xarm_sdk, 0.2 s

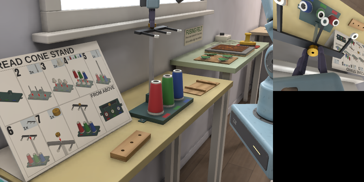R 449 -230 317, 0 0 -100, -4 100 0, 27. Camera 504 806 420, 0 -95 -32, -100 0 -1
arm.set_servo_cartesian([448.7, -229.5, 317.1, -180.0, 0.1, -177.6])
arm.set_gripper_position(315)

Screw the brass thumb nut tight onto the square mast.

arm.set_servo_cartesian([452.7, -231.1, 317.1, -180.0, 0.1, -204.2])
arm.set_gripper_position(0)
